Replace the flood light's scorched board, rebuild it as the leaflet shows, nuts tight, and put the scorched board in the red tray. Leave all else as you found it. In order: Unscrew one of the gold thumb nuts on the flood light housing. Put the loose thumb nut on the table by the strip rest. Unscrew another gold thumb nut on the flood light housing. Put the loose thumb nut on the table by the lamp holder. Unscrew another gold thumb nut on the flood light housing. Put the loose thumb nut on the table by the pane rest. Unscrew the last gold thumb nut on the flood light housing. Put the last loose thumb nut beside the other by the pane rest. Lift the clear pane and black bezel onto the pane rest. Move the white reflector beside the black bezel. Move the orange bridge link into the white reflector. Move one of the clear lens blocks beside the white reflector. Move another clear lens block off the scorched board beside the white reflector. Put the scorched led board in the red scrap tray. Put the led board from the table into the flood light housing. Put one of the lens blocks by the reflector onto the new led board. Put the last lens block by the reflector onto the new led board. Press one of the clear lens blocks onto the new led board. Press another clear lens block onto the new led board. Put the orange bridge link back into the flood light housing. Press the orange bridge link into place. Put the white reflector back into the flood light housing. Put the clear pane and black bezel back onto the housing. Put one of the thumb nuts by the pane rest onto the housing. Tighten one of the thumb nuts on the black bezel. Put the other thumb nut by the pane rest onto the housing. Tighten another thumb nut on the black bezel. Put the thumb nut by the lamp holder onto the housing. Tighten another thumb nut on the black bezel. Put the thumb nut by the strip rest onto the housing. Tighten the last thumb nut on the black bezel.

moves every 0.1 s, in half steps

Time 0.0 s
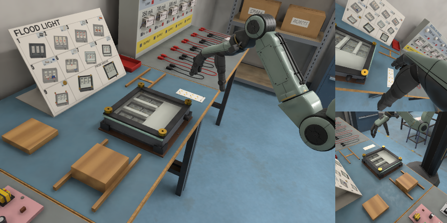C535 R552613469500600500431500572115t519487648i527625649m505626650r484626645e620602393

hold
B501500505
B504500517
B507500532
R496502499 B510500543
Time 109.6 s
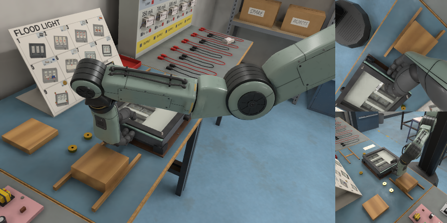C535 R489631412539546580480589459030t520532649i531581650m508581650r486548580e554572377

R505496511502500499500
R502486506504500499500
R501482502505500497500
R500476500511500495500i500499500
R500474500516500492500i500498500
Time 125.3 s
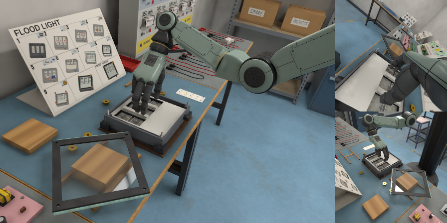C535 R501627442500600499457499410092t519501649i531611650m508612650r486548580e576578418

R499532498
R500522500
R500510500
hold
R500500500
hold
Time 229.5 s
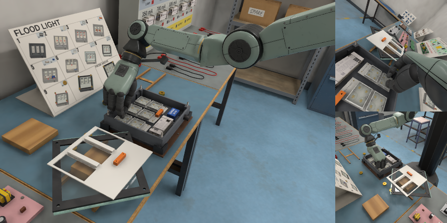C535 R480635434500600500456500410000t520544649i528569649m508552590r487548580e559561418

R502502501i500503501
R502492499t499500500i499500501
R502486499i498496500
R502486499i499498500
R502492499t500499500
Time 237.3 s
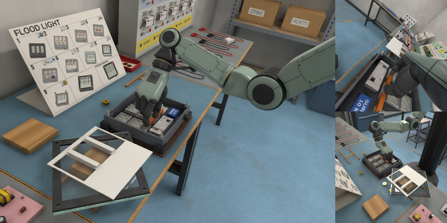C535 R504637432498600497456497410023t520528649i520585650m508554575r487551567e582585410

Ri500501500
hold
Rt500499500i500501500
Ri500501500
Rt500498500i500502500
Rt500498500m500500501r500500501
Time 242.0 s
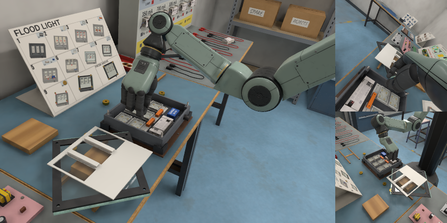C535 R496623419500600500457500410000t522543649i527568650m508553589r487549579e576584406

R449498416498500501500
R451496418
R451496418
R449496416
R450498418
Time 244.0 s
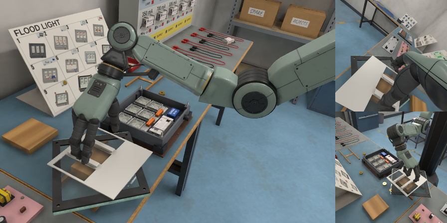C535 R473621381500600499457499410115t519488647i530625649m508622650r487549579e563579390

Rm500507499
hold
hold
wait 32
R501518502t500507501i500495501m500498500
R501534502t500510501i500491501m500494500
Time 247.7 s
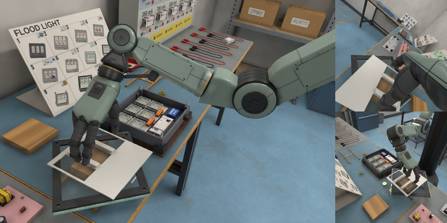C535 R473623381500600499457499410115t519489648i530624649m508625650r487549579e563579390

R501542502498502501500i500489501m500491500
R501538502t500506500i500495500m500490500
R501532502t500504500i500496500m500495500
R502522501i500501500m500499500
R502512501i500498500m500497500
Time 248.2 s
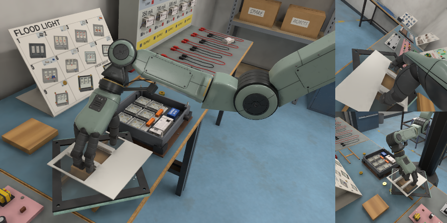C535 R473633382500600498456498410095t520500648i530614650m508615650r487549579e565580390

R500504500
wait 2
Rt500503500m500498500
Rt500507500i500496500m500495500
Rm500495500
Rt500506500i500496500m500495500
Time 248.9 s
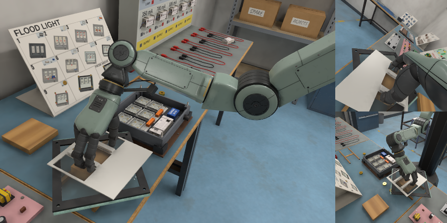C535 R473633382499600498456498410085t520505648i530609650m508608650r487549579e565580390

Rt500506500i501496500m500495500
Rt500506500i501496500m500495500
Rt500500501i500496500m501500500
Rt500502500i499500500m500499500
Rt500511500i499497500m500496500r500500499
Rt501520499i500493500m500491499r500500496
Rt501524498i500489500m500488498
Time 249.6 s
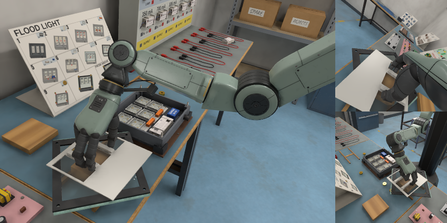C535 R473633382499600498456498410075t520510649i531605650m508605650r487549577e565580390

Rr500500496
Ri499488500m499487499r500500497
Rr500500497
Rt501523498i499489500r500501497
hold
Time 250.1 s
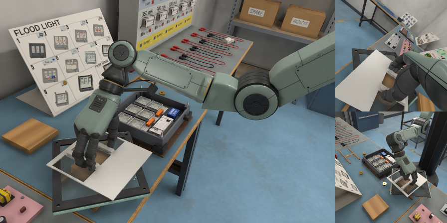C535 R473633382499600498456498410074t519511649i531604650m508604650r487549571e565580390

Rm500488498r500501497
R500498500
R500488500r500501497
R501476502
R504456507
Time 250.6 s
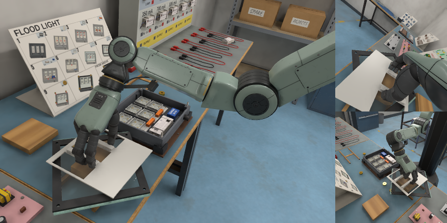C535 R473629382499600499456498410074t520510649i531604650m508604650r487551568e565580390

R508444516
R519460541
R528484561
R533498572
R531500572
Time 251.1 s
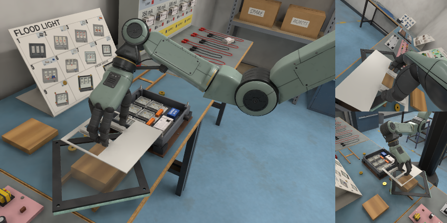C535 R479622394499600498456498410074t520510649i531604650m508604650r487551568e567581396

R531500570
R533498570
R533498572
R533500572
R533500570
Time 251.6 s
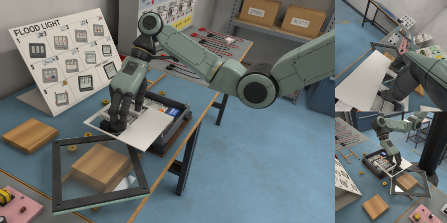C535 R489622416499600498456498410074t520510649i531604650m508604650r487551568e571581404

R531500570
R533498572500498500500
R533500572
R533500572
R530502569
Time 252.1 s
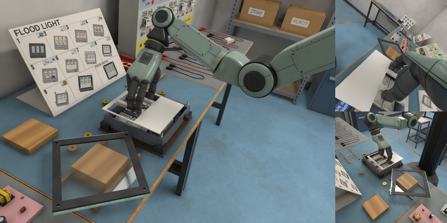C535 R497622434499600498457497410074t520510649i531604650m508604650r487551568e574579414

R524514554
R517526533
R508520514
hold
hold
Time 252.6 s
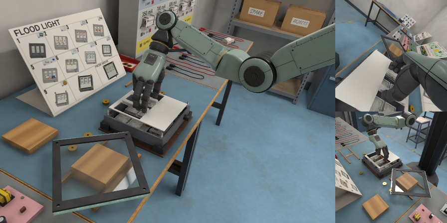C535 R501626442499600498457498410074t520510649i531604650m508604650r487551568e576577418

R500498500
R500500500
R501512502499500498500
R501524504500500494500
R501524504
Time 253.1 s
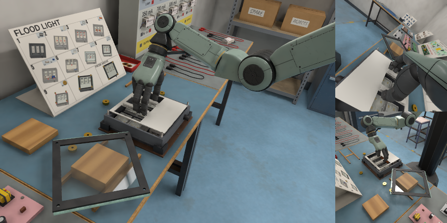C535 R501630443502600498457499410074t520510649i531604650m508604650r487551568e575576419

R499520502500500500500
R500516500
R502514499
R500508500
hold
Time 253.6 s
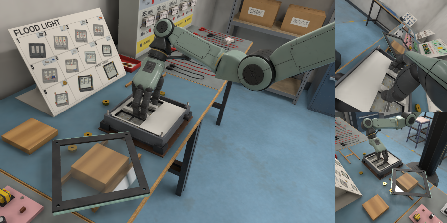C535 R501633443501600498457499410074t520510649i531604650m508604650r487551568e575576419

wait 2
Rt500512499i500495500m500494499
Rt501500500i500499500m500499500
R500500500t500499500i500501500m500501500
hold
Rt499500500i500501500m500501500
Ri500502500m500501500
Rt500496500i500505500m500505500r500500501
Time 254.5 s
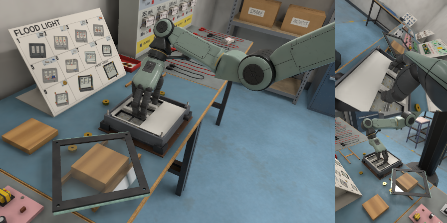C535 R501633443501600498457499410080t519507649i531607650m508606650r487551568e575576419

Rt500490500i500508500m500508500r500498506
Rt500491500i500507500r500499506
Rt500495500i500503500r500499507
Rr500499506
Rr500499505
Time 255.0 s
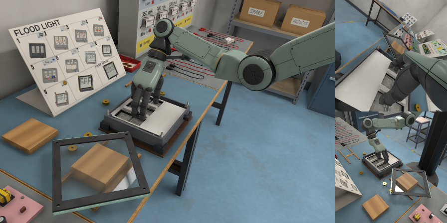C535 R501633443501600498457499410096t519498649i531614650m508613650r487549577e575576419

hold
hold
R500486500r500500501
R500460500
R500444500
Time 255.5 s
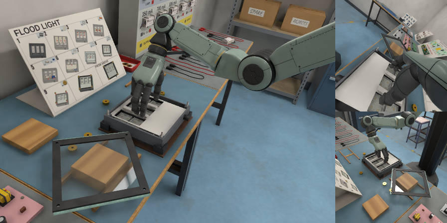C535 R501629443501600498457499410096t519498649i531614650m508614650r487548580e575576419

R502446499
R502462499
R500484500
hold
hold
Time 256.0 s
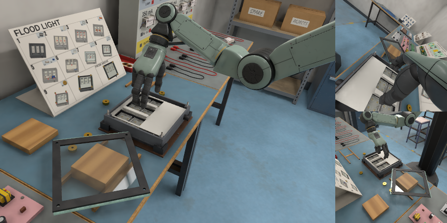C535 R501621443501600498457499410096t519498649i531614650m508614650r487548580e574576419

hold
R479486485509494504500t500501500m500498500
R457470470520488505500t500505500i500496500m500495500
R442464451529484507500t500508500i500493500m500492500
R438464436533482508500t500510500i500490500m500490500
